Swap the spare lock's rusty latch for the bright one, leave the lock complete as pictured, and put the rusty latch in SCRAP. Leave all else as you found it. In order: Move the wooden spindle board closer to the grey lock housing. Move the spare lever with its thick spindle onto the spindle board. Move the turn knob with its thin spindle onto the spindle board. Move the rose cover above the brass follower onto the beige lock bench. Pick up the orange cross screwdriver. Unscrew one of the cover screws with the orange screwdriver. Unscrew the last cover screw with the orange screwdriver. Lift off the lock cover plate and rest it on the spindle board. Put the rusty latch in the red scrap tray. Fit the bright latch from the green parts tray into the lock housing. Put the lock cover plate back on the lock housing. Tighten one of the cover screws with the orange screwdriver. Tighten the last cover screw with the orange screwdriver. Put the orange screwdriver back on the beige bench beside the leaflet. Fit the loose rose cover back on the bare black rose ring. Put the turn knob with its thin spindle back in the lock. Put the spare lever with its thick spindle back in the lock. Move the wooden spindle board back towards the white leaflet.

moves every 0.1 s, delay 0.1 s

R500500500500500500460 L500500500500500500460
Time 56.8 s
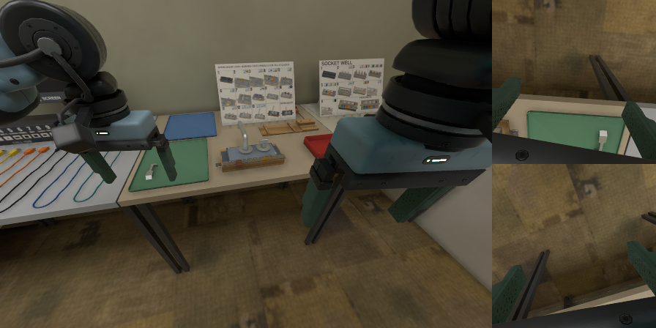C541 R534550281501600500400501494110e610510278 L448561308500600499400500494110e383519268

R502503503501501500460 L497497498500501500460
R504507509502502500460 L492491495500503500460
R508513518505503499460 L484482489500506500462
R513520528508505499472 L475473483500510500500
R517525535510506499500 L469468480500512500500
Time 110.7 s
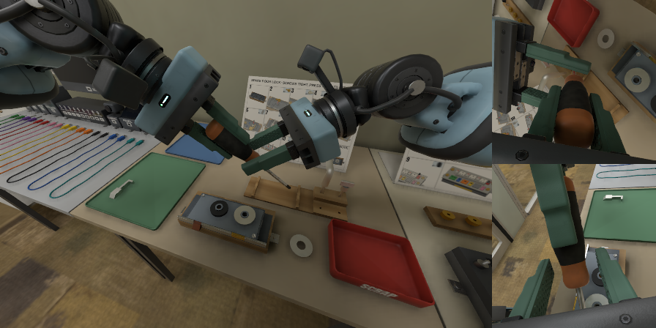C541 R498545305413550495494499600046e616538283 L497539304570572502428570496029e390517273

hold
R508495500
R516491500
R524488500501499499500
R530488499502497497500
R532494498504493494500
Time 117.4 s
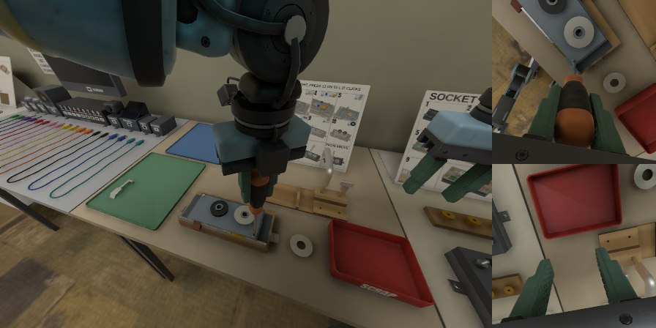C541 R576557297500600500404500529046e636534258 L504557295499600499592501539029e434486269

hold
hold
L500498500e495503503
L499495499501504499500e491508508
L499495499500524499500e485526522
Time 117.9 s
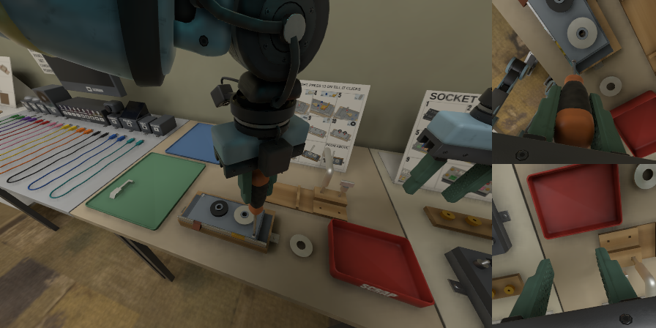C541 R576557297500600500404500529046e636534258 L504557295500600500591500542029e433486269

L499497500500545500500e487534528
L500500502500555500500
L501500501501556500500
L500500499501556501500
L500499499500557501500
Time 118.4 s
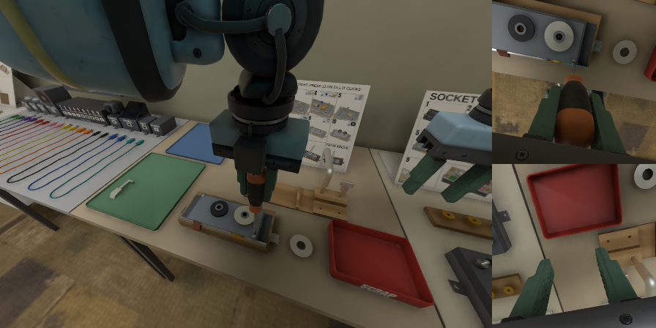C541 R576557297500600500404500529046e636534258 L503556295500600500590500457029e428500280

L500500500500557500500e499516509
L500501501500557500500
L500500500500557501500
L500500499501557500500
L500500500501557500500
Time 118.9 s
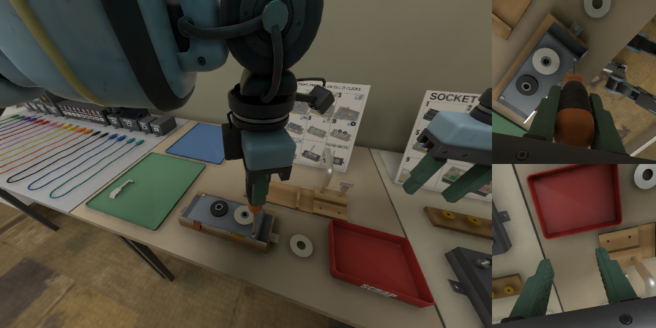C541 R576557297500600500404500529046e636534258 L503556295500600500506500400029e427509285

L500500500500557501500e502513506
L501500500500557501500
L500500500500557500500
L500501500500557500500
L500500500501557500500e503511504
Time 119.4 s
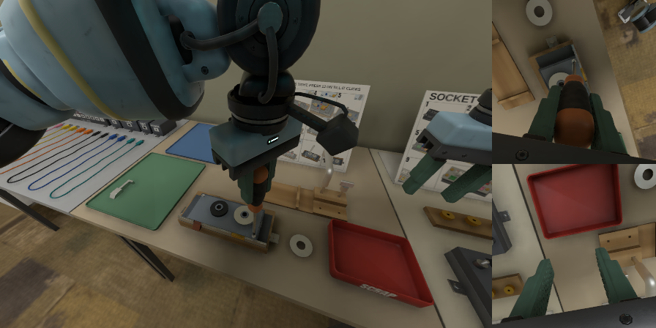C541 R576557297500600500404500529046e636534258 L503556295500600500415500447029e428517289

L500500499501557501500
L500500499500557501500
L500500500500557500500
L500500501500557500500
L500500500501557500500e503507502
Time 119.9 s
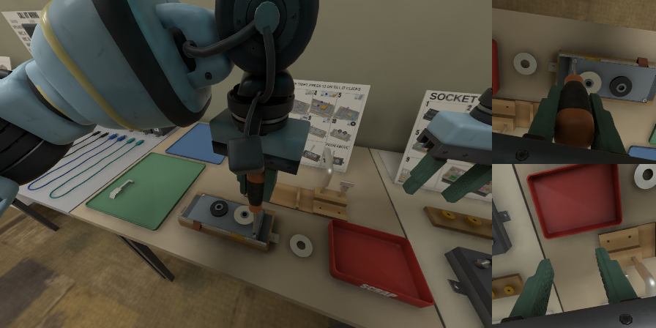C541 R576557297500600500404500529046e636534258 L503556295501600500413501549029e430524291

L500500500501553500500
L500502499500533501500e502509502
L500505499500512501500e505512503
L500505500
L500505500500496500500
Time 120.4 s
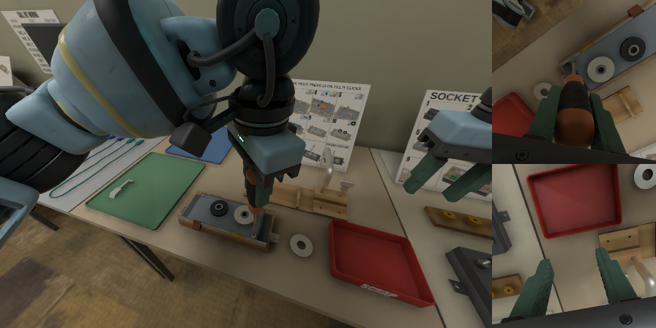C541 R576557297500600500404500529046e636534258 L503557295500600500458500591029e432530292

L500504500500476500500
L500504500499454500500
L500504501499444500500
L500504501499443500500
L500504500499442500500e495489497
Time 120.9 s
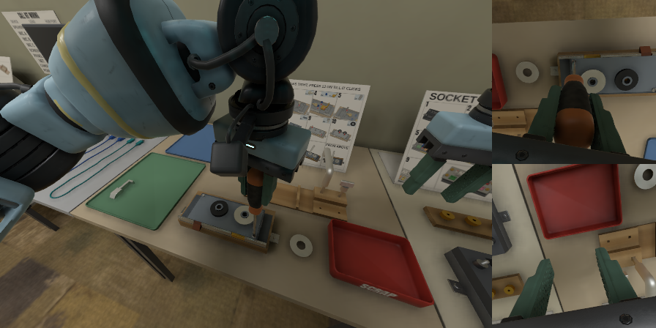C541 R576557297500600500404500529046e636534258 L504557295500600500416500555029e431528292

L500504500500442500500e495486496
L500504500500442500500
L500504500499442500500
L499503501499442500500
L499503500499442500500
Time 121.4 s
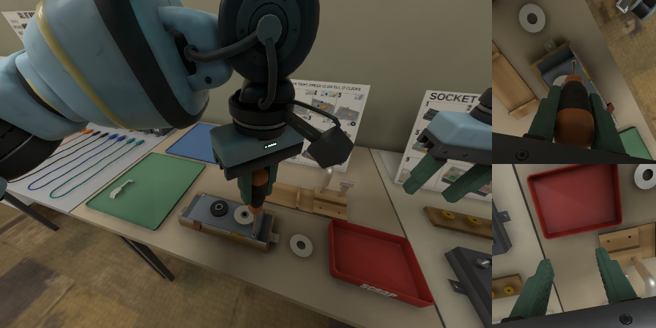C541 R576557297500600500404500529046e636534258 L504557295500600500417500444029e429522290

L499503500499442500500e496486495
L500503500500442500500
L500503500499442500500
L500503500499442500500
L500503500499442500500e498485493
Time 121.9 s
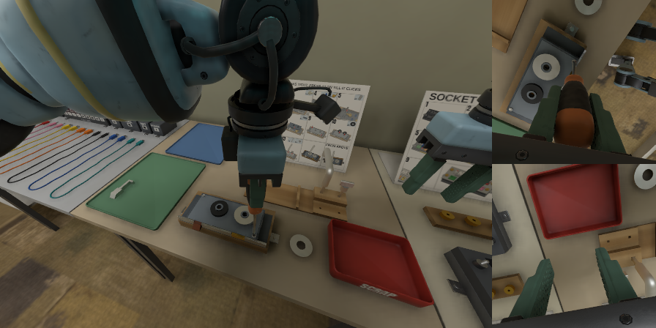C541 R576557297500600500404500529046e636534258 L503557295500600500510500400029e428515288

L500503500500442500500
L500503500500443500500
L500503500499443500500
L500503500499442500500e500483491
L500503500500442500500
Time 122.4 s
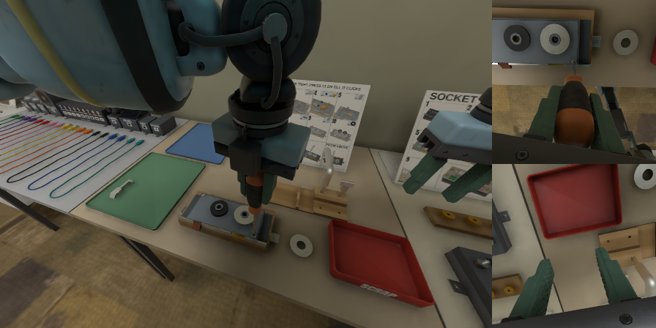C541 R576557297500600500404500529046e636534258 L503557295500600500592500460029e427507284

L500503500500442500500
L500503500500446500500e502483489
L500503500500466500500
L500503500500487500500
hold
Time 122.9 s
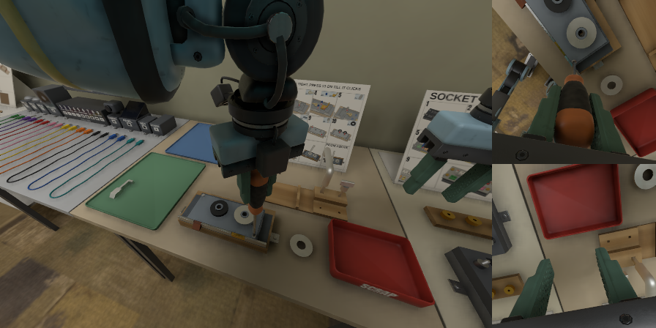C541 R576557297500600500404500529046e636534258 L503557295500600500591500541029e428498279

hold
L500499500
L500495500500503500500e499506504
L500494500500523500500e497516510
L500497501500545500500
L500500501500554500500
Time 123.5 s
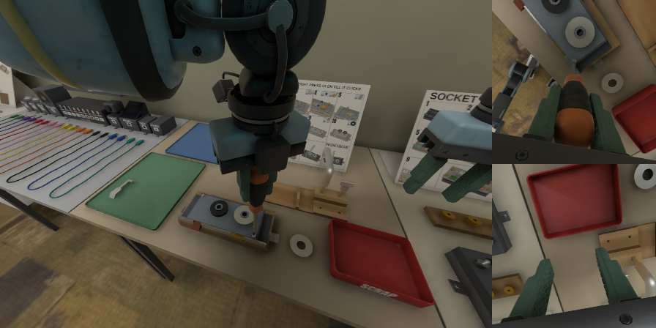C541 R576556297500600500404500529046e636534258 L503555294500600500596500528029e427501281

L500500501500556500500
L500500500501555500500
L500500500501553500500e501507504
L500500500501553501500
L500500500500555501500
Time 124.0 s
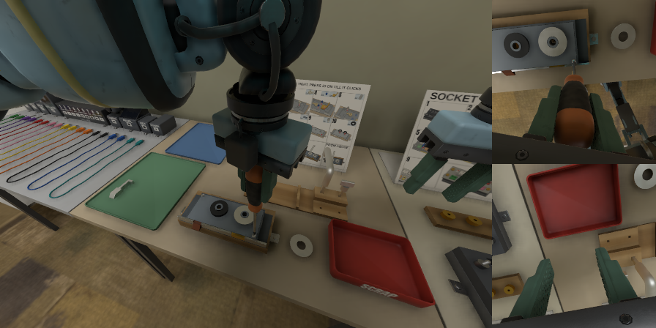C541 R576556297500600500404500529046e636534258 L503555295500600500574500433029e427510285

L501501500500557500500
L501500500500557500500
L500500500501557500500e501510504
L500500500501557500500
L500500500500557501500
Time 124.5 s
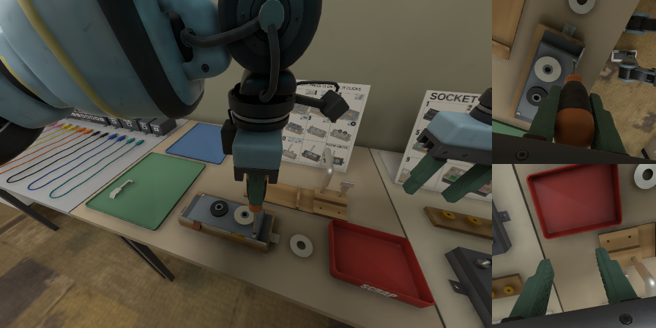C541 R576557297500600500404500529046e636534258 L504555295500600500488500401029e428517288

L500500499500557501500
L501500500500557500500
L500500499500556500500
L500500499501557500500
L500500499501557500500
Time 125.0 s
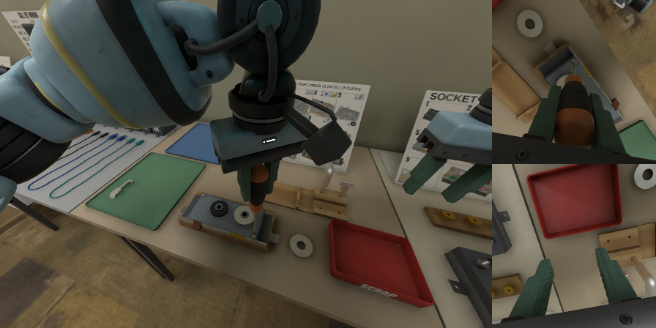C541 R576557297500600500404500529046e636534258 L504556295500600500404500472029e430524291

L500500500501557501500
L500500500500557501500e502505501
L500500500500555500500e500500500
L500500500501552500500
L500501500501538500500
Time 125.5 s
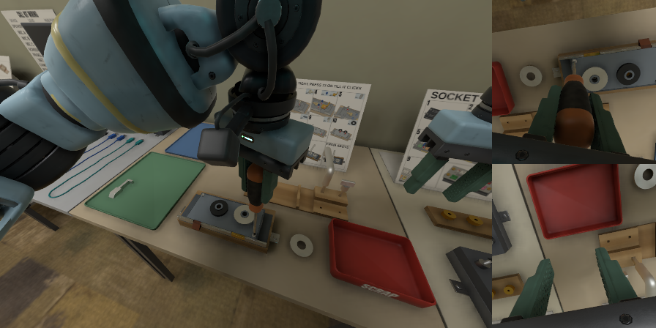C541 R576556297500600500404500529046e636534258 L504555294500600500429500571029e431528292

L500504500500518501500e500500500
L500505500e497496499
L500505499e496497499
L500503500500485499500e496497499
L500503500499462499500
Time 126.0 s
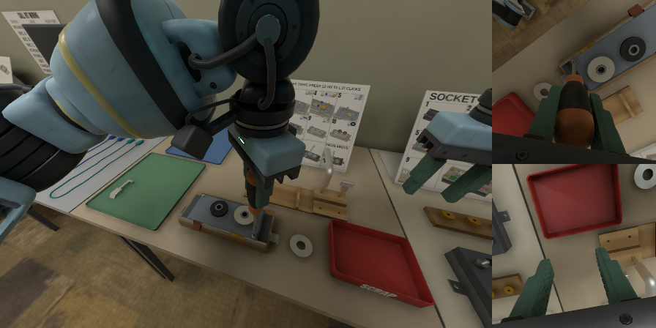C541 R576557297500600500404500529046e636534258 L504557295500600501458499591029e431528292

L500503500499447500500
L501503500499443500500
L500503500499442500500
L500503501499442499500
L500503501499442499500e495488496
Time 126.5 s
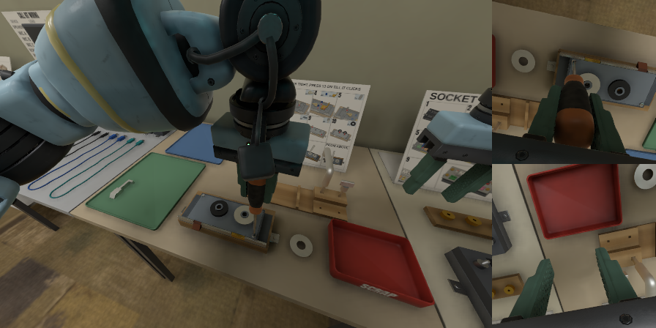C541 R576557297500600500404500529046e636534258 L504557295500600500403500523029e430524291

L500503500500442500500
L501503500500442500500
L500503501499442500500
L500503501499442499500e495488495
L500503500500442499500
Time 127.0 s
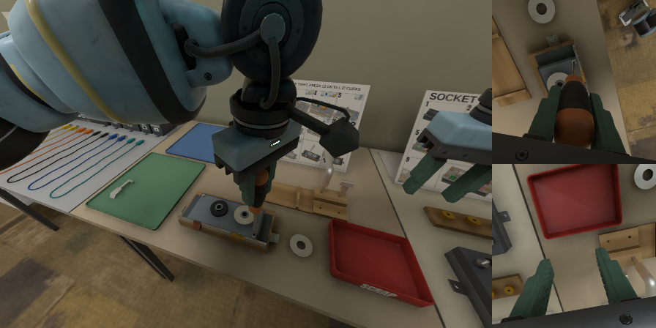C541 R576557297500600500404500529046e636534258 L504557295500600500433500426029e428517289

L500503500500442500500
L500503500500443500500e498485493
L500503501499443500500
L500503500500442499500
L500503500500442500500e499483491
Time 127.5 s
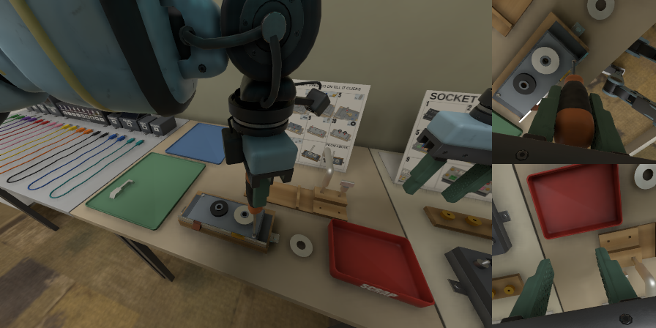C541 R576557297500600500404500529046e636534258 L503557295500600500532500405029e427509285

L500503500500442500500
L500503500500442500500
L500503500500442500500e502482489
L500503500500442499500
L500503500500443500500
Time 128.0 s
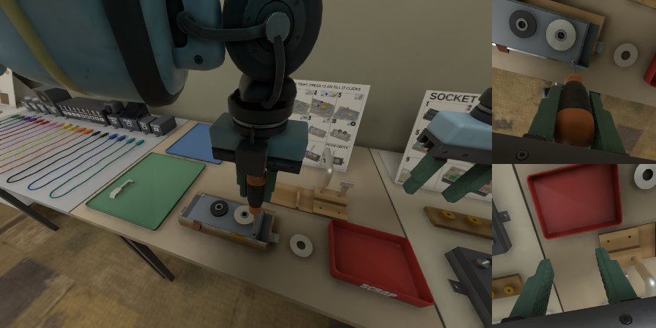C541 R576557297500600500404500529046e636534258 L503557295500600500599500484029e428500280

L500503500500457500500
L500503500500479500500
hold
hold
L500498501
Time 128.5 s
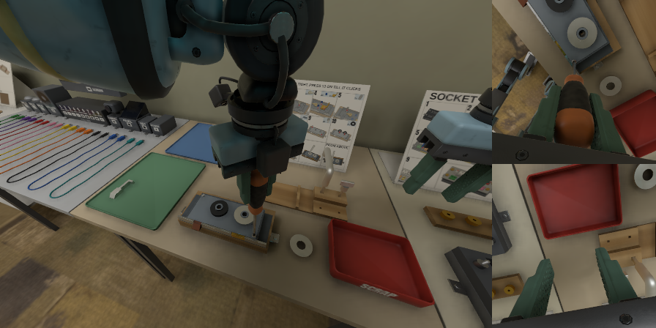C541 R576557297500600500404500529046e636534258 L503557294500600500591500542029e429495277

L500495501500504500500
L500495500500524500500
L500498500500545500500
L500499500500554501500
L500500500501556501500
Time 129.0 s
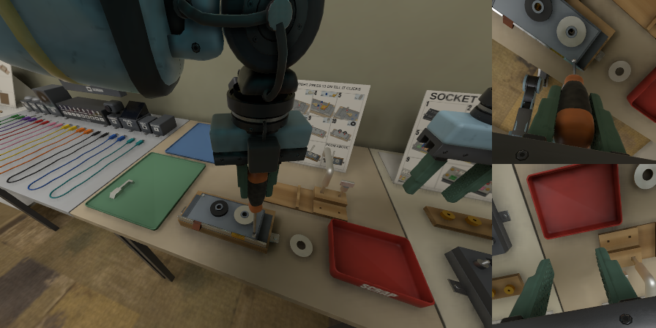C541 R576557297500600500404500529046e636534258 L503555295500600500600500509029e428498279

L500500500501557500500
L500500500500557500500
L500500501500557500500
L501500501500557500500
L501500500501557501500e502512506
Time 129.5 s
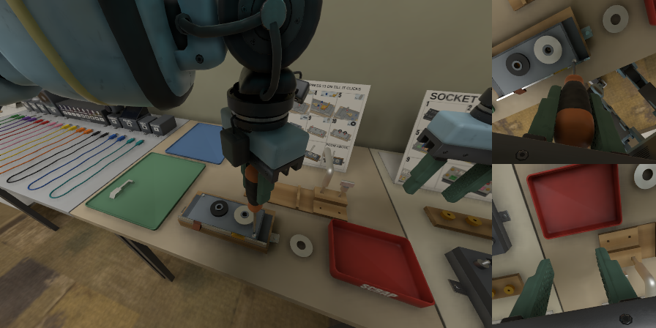C541 R576557297500600500404500529046e636534258 L503555295500600500546500411029e427508285

L500500499501556501500
L500500499500557500500
L500500500500557500500
L500500500500557500500
L501500500501557501500e503511504
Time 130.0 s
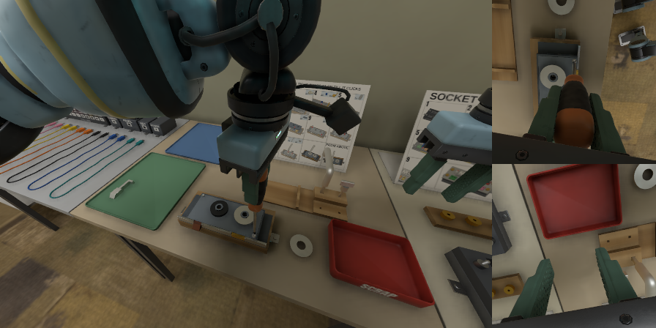C541 R576557297500600500404500529046e636534258 L503555295500600500454500411029e428517288

L500500500501556501500
L500500500500557500500
L500501499500557500500
L500500499501557501500
L500500499501557501500
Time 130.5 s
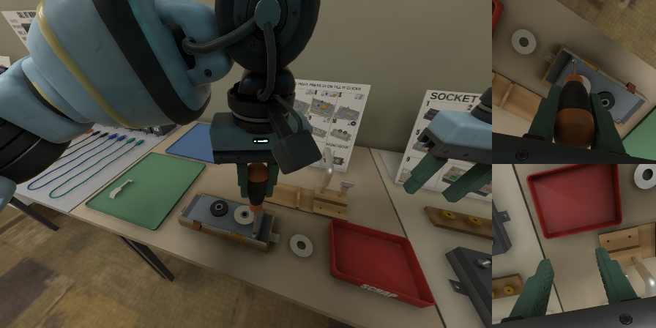C541 R576556297500600500404500529046e636534258 L504555295501600500400500509029e430524291

L500500500500557501500e503507502
L500500500500557500500
L500500500500553500500
L500503500500533500500
L500505500e503512503
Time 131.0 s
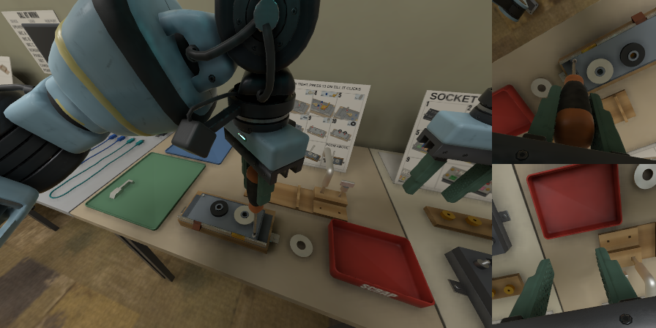C541 R576557297500600500404500529046e636534258 L504555295500600500454500589029e432529292

L500505500500502500500
L500504499500496500500
L500504500500476500500
L501504500499455500500
L500504501499445500500
